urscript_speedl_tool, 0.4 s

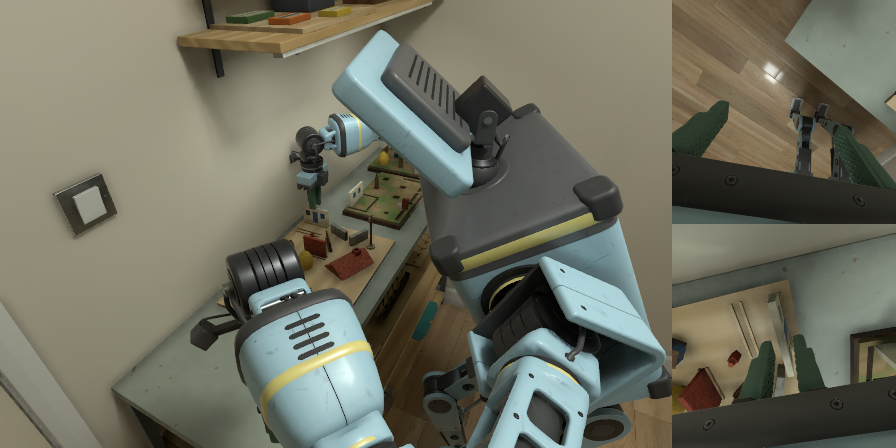R -93 653 1095, 0 100 1, 47 -1 88, 21. L -88 497 332, 1 100 0, 9 0 100, 110. Base. Camera 741, -2 56 83, 100 4 0

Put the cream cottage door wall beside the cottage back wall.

speedl(in_tool([0.001, -0.004, 0.040, 0.00, 0.00, 0.00]), a=5) # right
rq_move(207) # right
speedl(in_tool([0.000, 0.000, 0.000, 0.00, 0.00, 0.00]), a=5) # left
rq_move(0) # left
set_base([0.000, 0.000, 0.000])
